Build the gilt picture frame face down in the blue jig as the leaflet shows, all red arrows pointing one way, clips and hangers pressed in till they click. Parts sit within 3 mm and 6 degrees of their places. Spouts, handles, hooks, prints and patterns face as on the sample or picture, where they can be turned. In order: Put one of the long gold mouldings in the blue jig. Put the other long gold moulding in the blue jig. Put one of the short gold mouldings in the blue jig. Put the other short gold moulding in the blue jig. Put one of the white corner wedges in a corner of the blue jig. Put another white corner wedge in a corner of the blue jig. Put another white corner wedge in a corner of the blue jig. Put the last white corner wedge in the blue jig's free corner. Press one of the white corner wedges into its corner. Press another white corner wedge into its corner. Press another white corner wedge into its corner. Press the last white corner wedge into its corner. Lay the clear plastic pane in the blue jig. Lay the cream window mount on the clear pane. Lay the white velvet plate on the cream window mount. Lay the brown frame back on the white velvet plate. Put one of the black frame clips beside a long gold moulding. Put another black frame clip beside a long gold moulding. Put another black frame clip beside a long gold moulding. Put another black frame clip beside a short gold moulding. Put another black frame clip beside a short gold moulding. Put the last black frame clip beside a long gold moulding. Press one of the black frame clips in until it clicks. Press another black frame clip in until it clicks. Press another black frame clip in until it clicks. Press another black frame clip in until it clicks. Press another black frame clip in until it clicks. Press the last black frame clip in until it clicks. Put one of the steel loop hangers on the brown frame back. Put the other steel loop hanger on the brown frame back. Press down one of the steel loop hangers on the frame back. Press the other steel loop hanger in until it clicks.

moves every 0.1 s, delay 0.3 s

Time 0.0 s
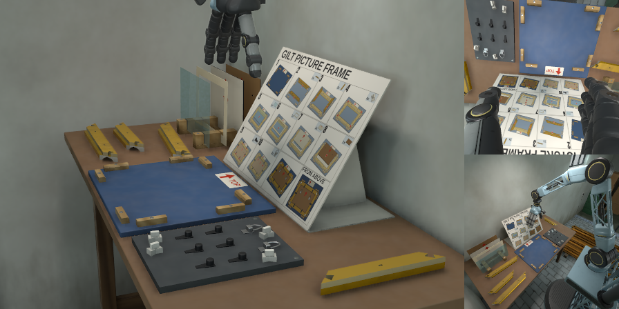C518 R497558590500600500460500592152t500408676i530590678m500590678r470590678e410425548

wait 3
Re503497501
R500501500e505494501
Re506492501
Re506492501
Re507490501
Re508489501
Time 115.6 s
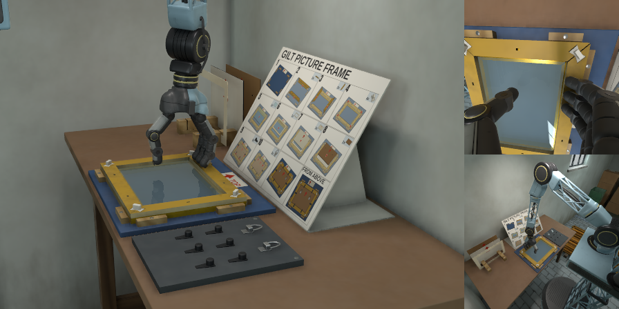C518 R462621615491599496592510537088t500443676i530552678m500554678r470554678e459438599

R500491501t500505500i500495500m500494500r500494500
R498480505t500509500i500490500m500490500r500490500
R494470521500500499500t500511500i500488500m500488500r500488500
R489469540501500498500t500512500i500488500m500488500r500488500
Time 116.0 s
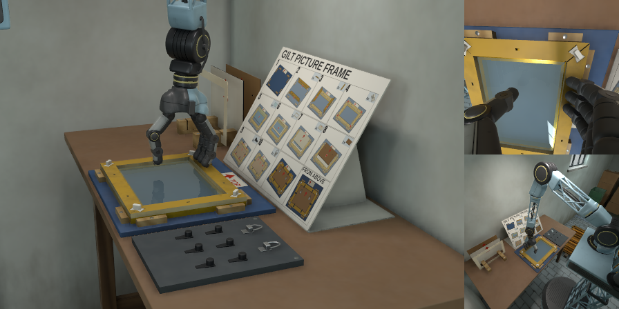C518 R462621615491599496592510537090t500443676i530555678m500557678r470556678e459438599

R488472556501500497500t500512500i500489500m500488500r500488500
R490476561501500496500t500512500i500489500m500488500r500488500
R494477561502500496500t500512500i500488500m500488500r500489500
R496477560502500496500t500512500i500488500m500489500r500489500
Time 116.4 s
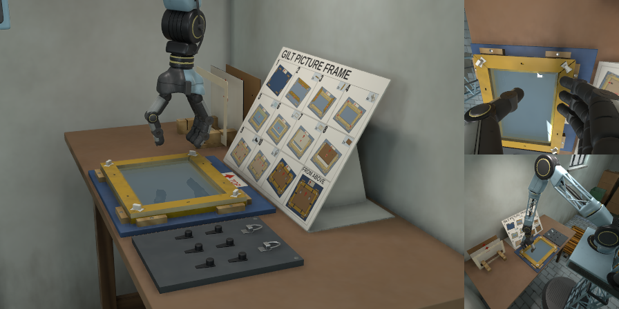C518 R459610626492600497593508537064t500455676i530541678m500543678r470542678e453429601

R500477561502500497500t500512500i500488500m500489500r500489500
R502477562501500497500t500511500i500495500m500489500r500489500
R505477561501500497500t500505500i500495500m500496500r500495500
R506477561502500496500t500505500i500497500m500496500r500496500e484500517
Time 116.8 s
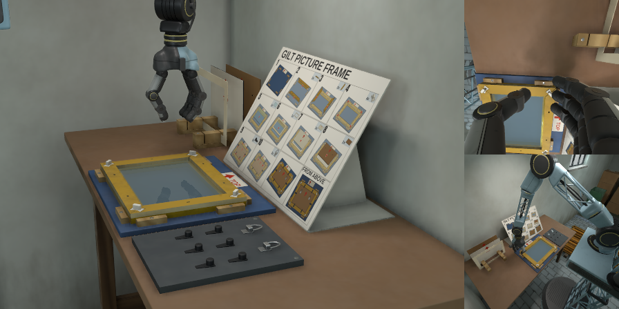C518 R456600651498600499593502537037t500469676i530527678m500529678r470529678e440423614

R508477560t500505498i500496499r500498499e487503516
R511477560502500497500t500501500i500499500m500499500r500499500e488505516
R512478560501499497500t500502500i500499500m500499500r500499500e489508517
R513478560501500497500t500506498i500496499m500497499r500497499
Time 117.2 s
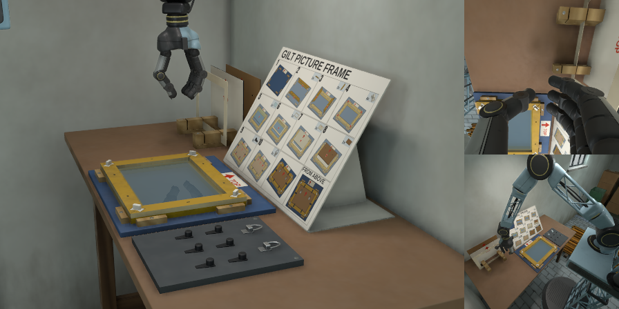C518 R458591677502600501593497536021t500477676i530521678m500521678r470521678e432422622

R514477559501500497500t500501500i500499500m500499500r500500501
R516478559502500497500t500499500i500501500
R517482558502500497500r500501501
R516490553502500497500t500498501
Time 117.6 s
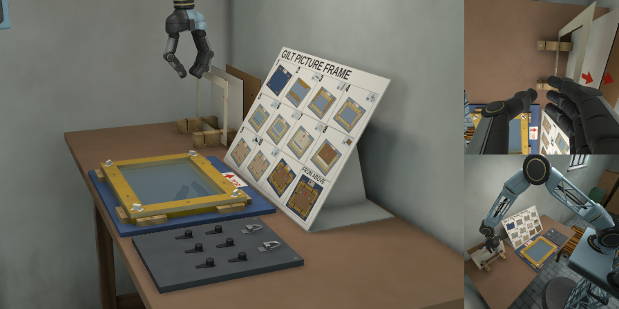C518 R463582701506600502593494536015t500481675i530518678m500519677r470519677e428425629

R513503537
R507514519
R503513506
hold
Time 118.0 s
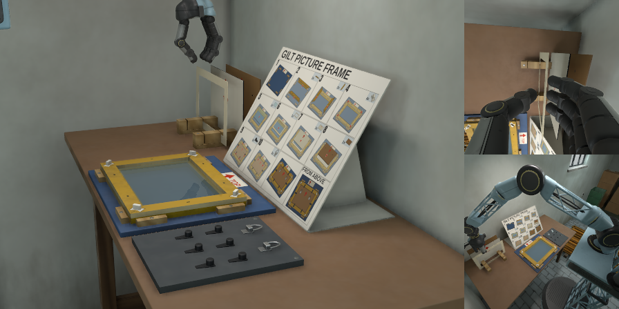C518 R470576724509600503593490537017t500479675i530520678m500519678r470520678e425435637

hold
R500500499
hold
hold
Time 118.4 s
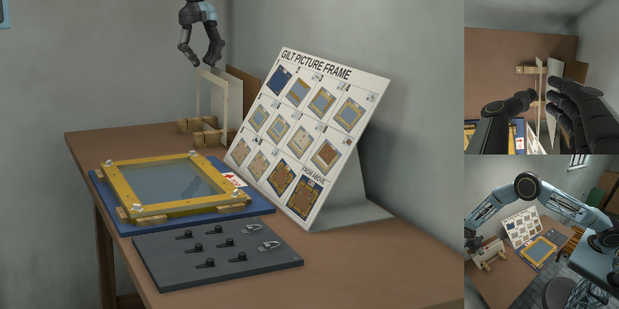C518 R471580727510599504593490537018t500478676i530520678m500519678r470520678e426441640

R500500499
R501500499
hold
hold
hold
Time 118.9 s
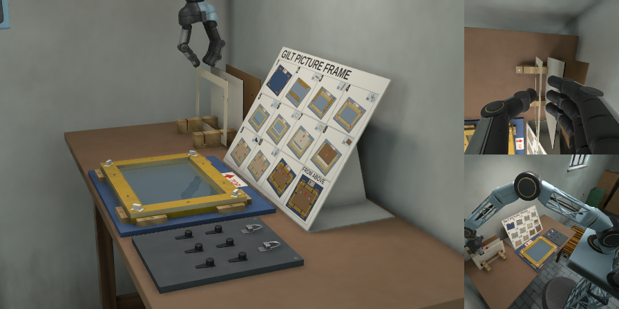C518 R471580727510599504592489537018t500478676i530520678m500519678r470520678e426441640

R500509500
R500519500
R500524499
R500520499
R500511499
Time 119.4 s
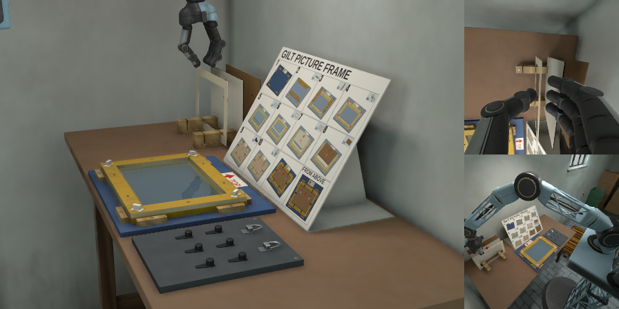C518 R471581727510599504592489536018t500478676i530520678m500519678r470520678e426442640

hold
R500499500500500499500
hold
hold
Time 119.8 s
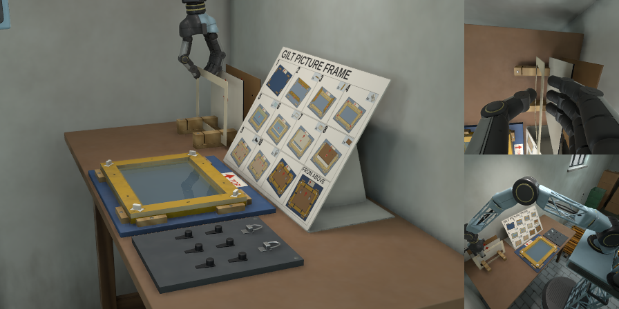C518 R471589727510599504593490537018t500478676i530520678m500519678r470520678e427447642

R500500500
hold
Rt500503500i500497500m500497500r500496499
Rt500505500i500496500m500496500r500494499
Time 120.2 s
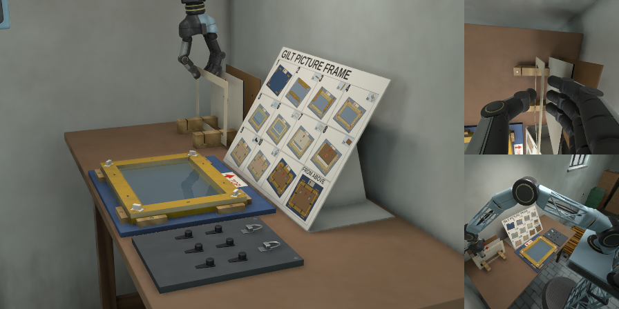C518 R471589727510599504592489536018t500478676i530520678m500519678r470520678e426447642

Rt500505500i500496500m500496500r500494500
Rt500505500i500495500m500496500r500495500
Rt500505500i500495500m500496500r500495500
Rt500505500i500495500m500495500r500495500
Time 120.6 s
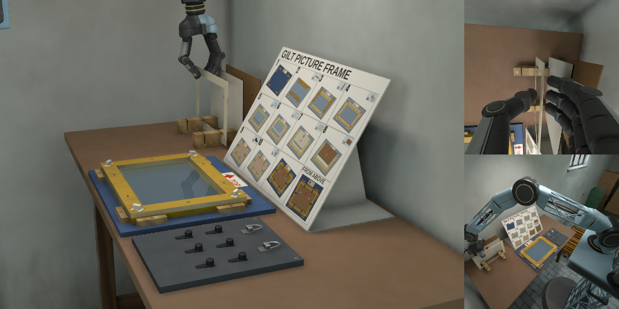C518 R471589727510599504592489537014t500480676i530518678m500517678r470517678e426447642

Rt500505500i500495500m500495500r500495500
Rt500505500i500495500m500495500r500496500
R500495500t500501500i500500499m500501500r500499500
R500486500t500508496i500497498m500497498r500496498
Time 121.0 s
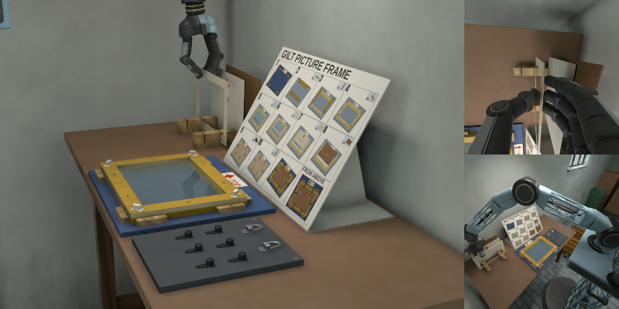C518 R471589727510599504592489537003t500486676i530512678m500512678r470511678e426447642

R500478500t500516492i500493497m500493497r500491496
R500474499t500521489i500490496m500490495r500488494
R499474491500500501500t500519490e502479488
R495475477499500502500t500519490i500490496m500490496r500488495e504471481
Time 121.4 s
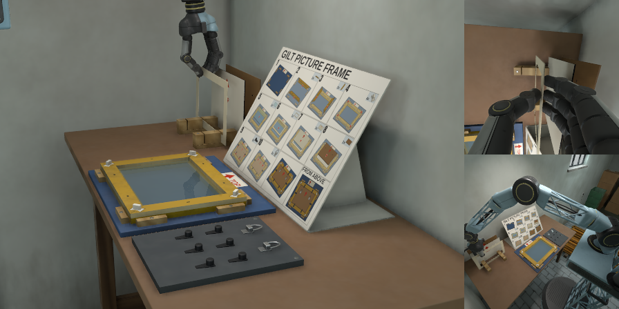C518 R471587727511599504592489537000t500488676i530510677m500510678r470510679e426445642

R491481459498500503500
R487488445498500504500
R486496436498500504500
R485500434498500505500
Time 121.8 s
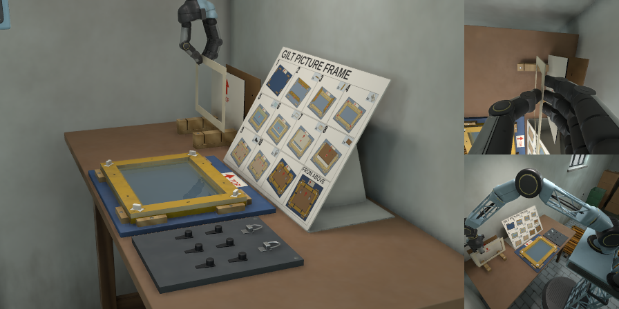C518 R470577723510599504592490537000t500490675i530509677m500509677r470508678e426436637

R485501433498500505500
R485502434497500505500
R485502434497500505500
R484501434497500505500
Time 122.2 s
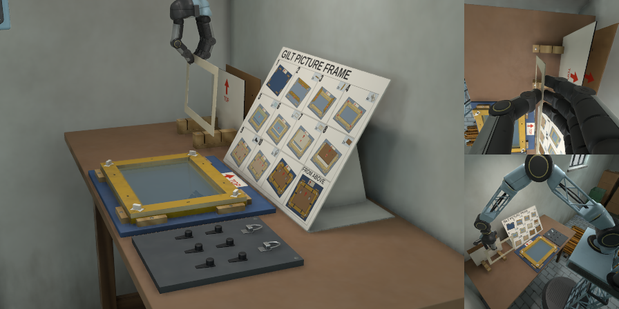C518 R465574699505600502593495537000t500490675i530509677m500509677r470508678e427421625

R485501433497500505500e511481465
R485501434497500505500e511483465
R485502434498500506500e510485466
R484502435498500506500e508486467
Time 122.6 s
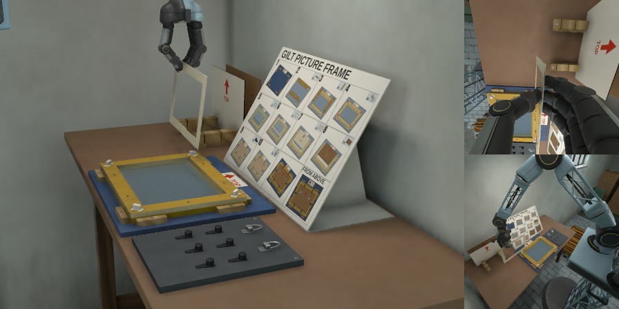C518 R459574672499600499593501537000t500490675i530509677m500509677r470508678e430410612

R484501434497500505500e508488466
R485501434497500505500e508489466
R485501435497501505500
R486501437497500506500
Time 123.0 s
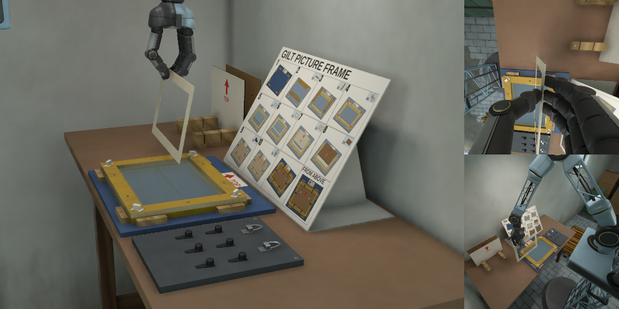C518 R452575645492600497593509537000t500490675i530509677m500509677r470508678e433403598

R488504447498500505500
R492509463498500504500
R496510480
hold
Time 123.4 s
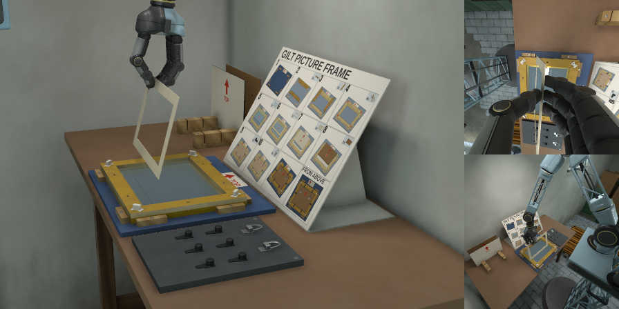C518 R446575618486599493592516536000t500490675i530509677m500509677r470508678e436399585

R499501499
hold
hold
R499505501499499499500
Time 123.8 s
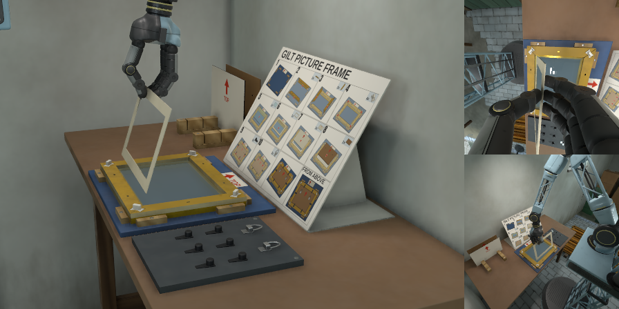C518 R444578608482598492591520536000t500490675i530509677m500509677r470508678e439400581

R496511502497498498500
R495514502497498498500
R496514503497499498500
R498512501
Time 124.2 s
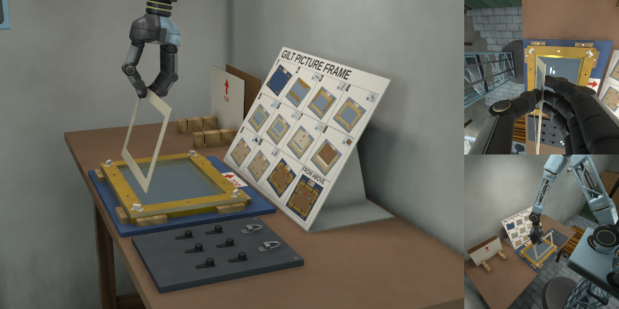C518 R444578608483598491591519536000t500490675i530509677m500509677r470508678e439400582

R499510501
R499506503
R498503504
R499500502501500500500
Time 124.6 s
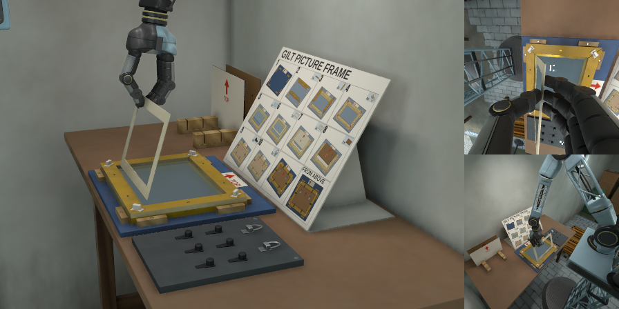C518 R442584609485598487591519537000t500490675i530509677m500509677r470508678e439404591

R500500497503500501500
R501500494r500488494
R501501494502501501500
R498500496
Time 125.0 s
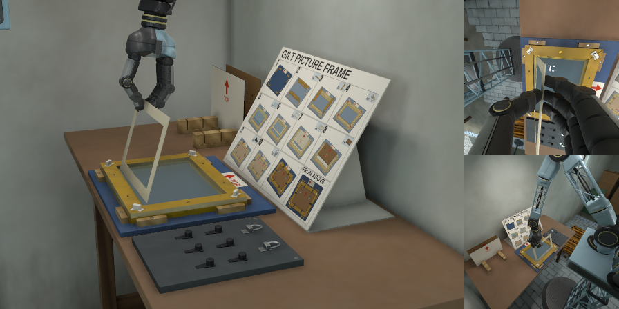C518 R442586610485598488591519537000t500490675i530509677m500509677r470508678e439406592

R495500497501500501500
R496501498
R499503499
hold
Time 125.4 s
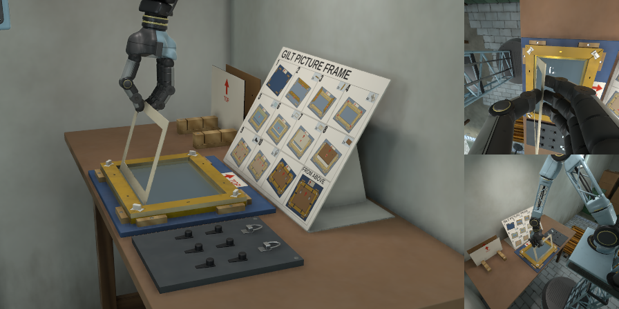C518 R442586608484598491591519537000t500490675i530509677m500509677r470508677e441406588

R500501500
hold
hold
R499501500500501499500t500515493i500492497m500493498r500491496
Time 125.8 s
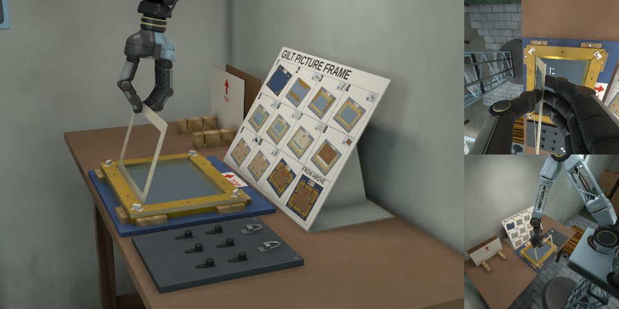C518 R441587607483598491591519537000t500490675i530509677m500509677r470508678e442406588

Rt500505498i500497499m500498499r500497499
R499503499500501499500t500499500i500501500m500501500r500500499
R500506499501500499500r500500499
R500509500501500498500t500499500i500501500m500501500r500501500
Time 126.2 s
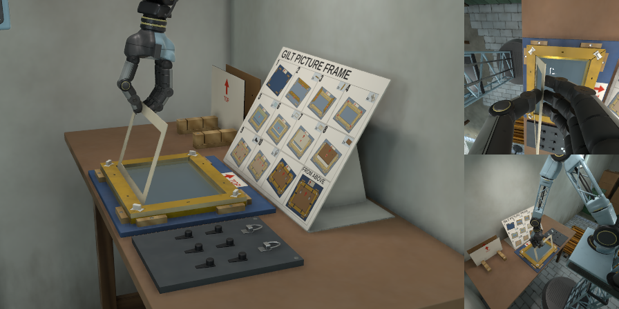C518 R441587607483598492591519537000t500490675i530509677m500509677r470509678e442406588

R501511500t500499500i500501500
R505511502500500498500t500497500i500503500m500503500r500503500
R509512503501500498500t500492500i500507500m500507500r500507500
R512513504t500489500i500510500m500510500r500510500
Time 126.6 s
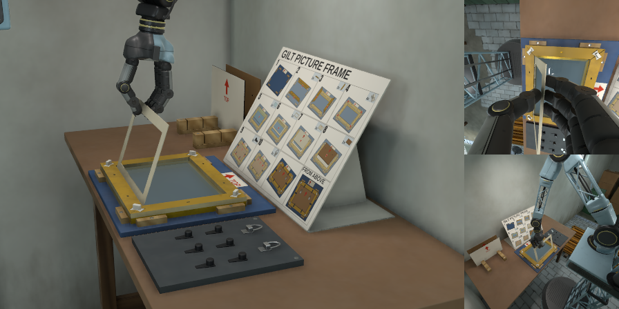C518 R441588607485599493591517537000t500488675i530511678m500511678r470510677e442407590

R513514504501500499500t500488500i500512500m500512500r500512500
R514515505501500498500t500488500i500512500m500512500r500512500
R514517505t500488500i500512500m500512500r500512500
R513518506501500498500t500488500i500512500m500512500r500512500
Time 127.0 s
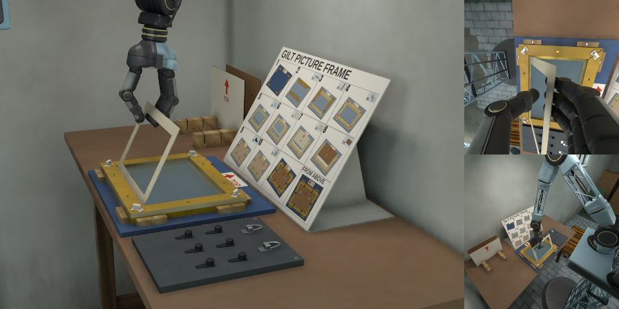C518 R444593608487599493592515537012t500482675i530517678m500517677r470517678e444411593

R512518505501500498500t500487500i500512500m500512500r500511500
R512518504t500487500i500512500m500512500r500511500
R511519504t500488500i500511500m500512500r500511500
R510520504501500499500t500488500i500511500m500512500r500512500
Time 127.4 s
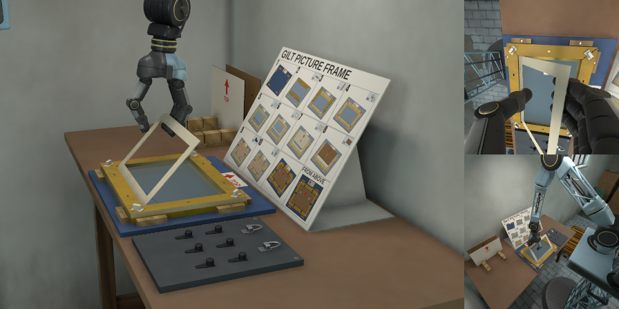C518 R449600611489599494592513537040t500468676i530531678m500531678r470531678e448418596

R509520503t500488500i500511500m500511500r500512500
R508520503t500489500i500510500m500510500r500511500
R507520503t500492500r500507500
R506518502
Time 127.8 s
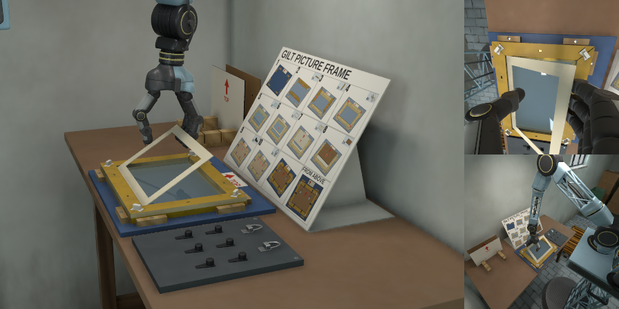C518 R454608612490599495592511537069t500454676i530545678m500546678r470545678e452425599

R504515501
R503512501
R502510501
R503506501
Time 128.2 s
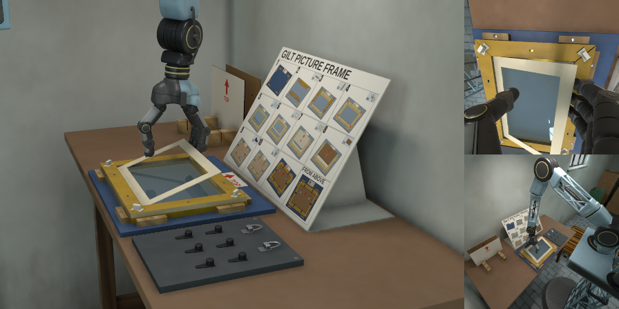C518 R457616614490599496592511537088t500443676i530555678m500555678r470555678e455433601

R504502501
R505500501
R504500501
R504501502
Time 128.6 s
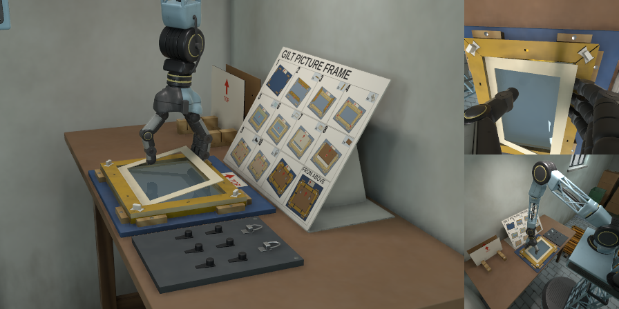C518 R458621614490599496592511537089t500443676i530555678m500555678r470555678e457437602

R505502502
R505502502
R505501502
R503501501
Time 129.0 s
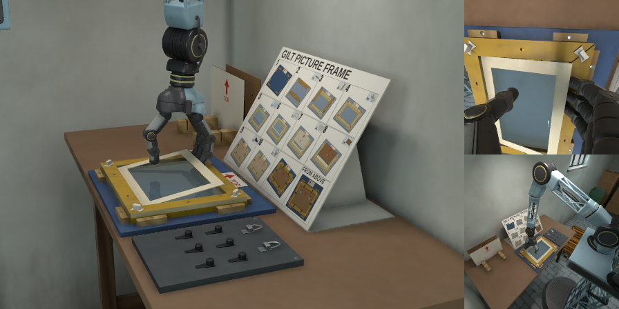C518 R460621615491599496592510537089t500443676i530555678m500555678r470555678e457438602

hold
Ri500502501m500500501
hold
R500499500t500502500i500498500m500498500r500498500
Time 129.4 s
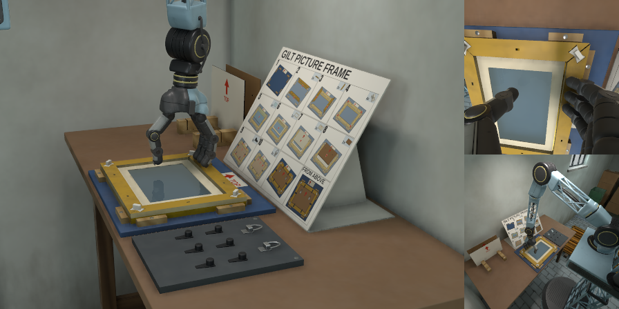C518 R462621616491599496592510537089t500443676i530554678m500555678r470555678e458438601

R500490503t500506500i500494500m500494500r500494500
R500479509t500509500i500491500m500491500r500491500e495483494
R500472528500500499500t500511500i500489500m500489500r500489500e487478503
R499473547501500498500t500512500i500489500m500489500r500489500e481481515
R500475561501500498500t500512500i500488500m500489500r500489500e476485525
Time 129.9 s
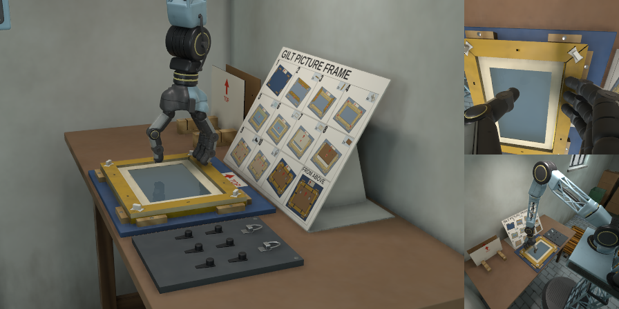C518 R462619616491599496592510537083t500446676i530551678m500552678r470552678e457437601

R501477564501500497500t500512500i500488500m500489500r500488500e476488526
R503477563501500497500t500512500i500488500m500488500r500488500e477491525
R504477562501500497500t500512500i500489500m500488500r500488500
R505477564502500497500t500512500i500489500m500488500r500489500
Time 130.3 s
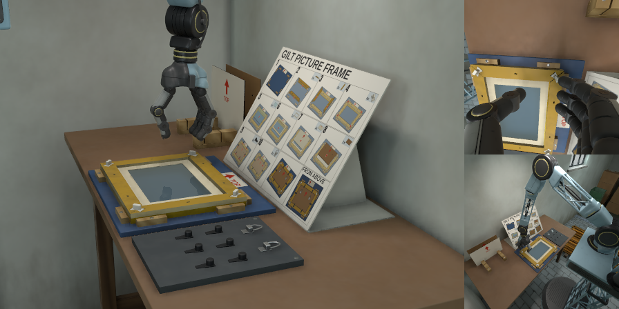C518 R462608636493600497593507537057t500459676i530538678m500539678r470539678e450429605

R505477564502500497500t500511500i500495500m500495500r500490500
R507477563502500497500t500505500i500495500m500495500r500495500
R509477562502500497500t500501500i500499500m500499500r500501500
R511478562501500497500t500505498i500496499m500495499r500498499
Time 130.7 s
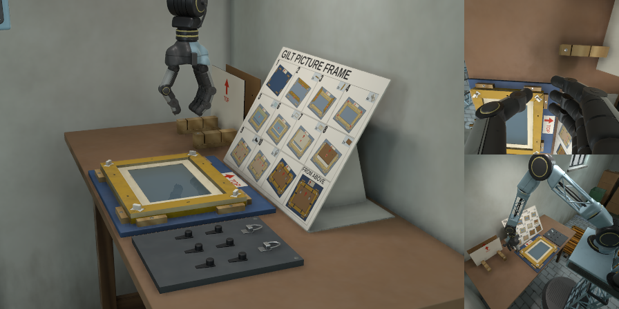C518 R463599662498600499593503537029t500472676i530524678m500524678r470524678e441426615

R513478562501500496500t500502500i500498500m500498500r500499500
R514478562502500496500t500503499i500498499m500498499e490512519
R515478561502500496500t500508498i500496499m500496499r500496499
R518477560502499496500t500499500i500500501m500499500r500501500
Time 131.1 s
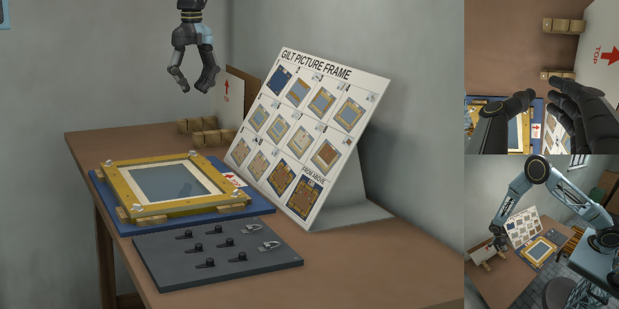C518 R467589687501600500593499537020t500477675i530521678m500521678r470521678e434427624

R519478559502499497500t500503499i500498500m500498500r500498500
R521482558502500497500t500497502i500501501m500501501r500500501
R522489553502500496500
R517503536i500501500
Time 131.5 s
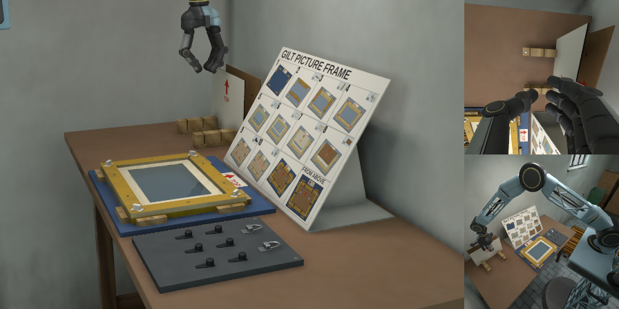C518 R474580712506600502592493538014t500481674i530519678m500519677r470520677e430434632

R510515518t500499500
R504515504
R502506500
hold
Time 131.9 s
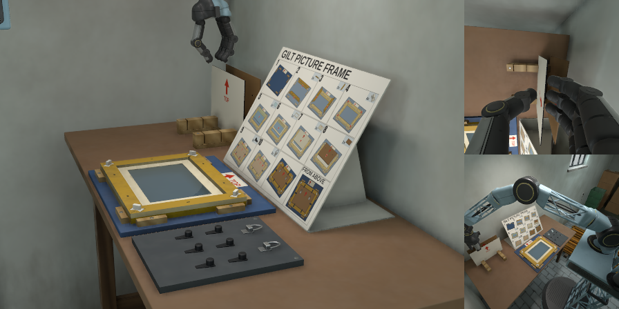C518 R481578731510599503592490538017t500479676i530519678m500519678r470519678e428447640

hold
R503510500
R506520500
R505525500500501500500
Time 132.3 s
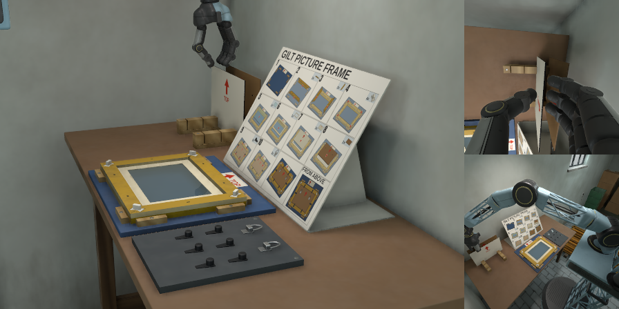C518 R482581732510599504592489538017t500479676i530519678m500519678r470519678e429451642

R502520500
R499511499
R499504499
hold
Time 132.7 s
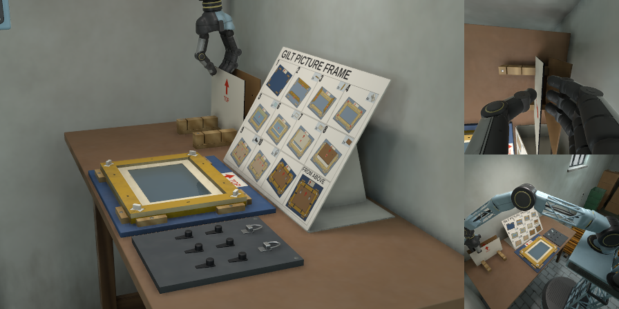C518 R484588732510599504592489537017t500479676i530519678m500519678r470519678e430456643

hold
Rt500503500i500497500m500496500r500496500
Rt500505500i500495500m500495500r500495500
Rm500495500r500494500
Rt500505500i500495500m500495500r500494500
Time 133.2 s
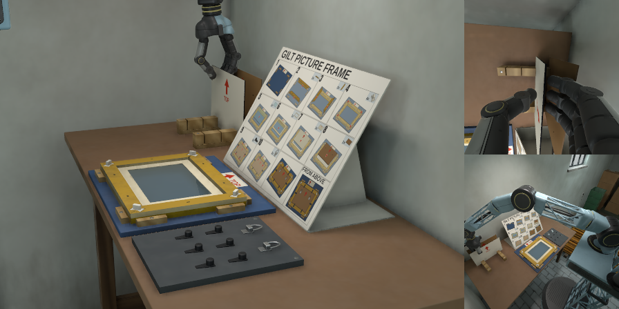C518 R483590732510599504592489537017t500479676i530519678m500519678r470519678e430458643

Rt500505500i500495500m500495500r500494500
Ri500495500m500494500r500494500
Rt500505500i500495500m500494500
Rt500501500i500498500m500499500r500499500
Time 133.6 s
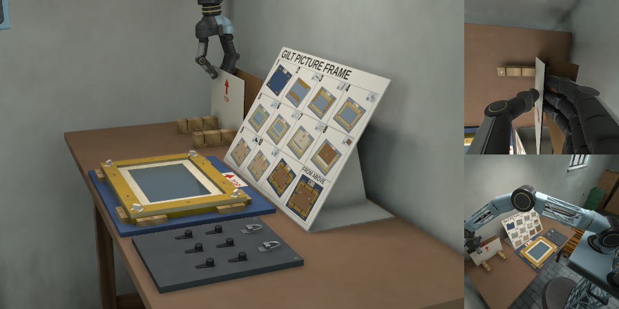C518 R483590732510599504592489537006t500484676i530514678m500513678r470512678e430458643

Rt500508497i500497499m500497498r500495498
Rt500516493i500493497m500492496r500491496
Rt500521489i500490495m500489495r500488494
Rm500489495
R501495500t500521490i500489496m500488495r500487495
R500486500t500520490
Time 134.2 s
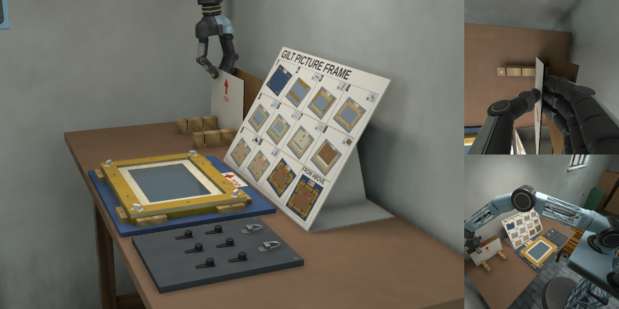C518 R483590732510599504592489537000t500488676i530509678m500509678r470509679e430458643

R500478500
R499474499
R494476493
R485480483499500501500
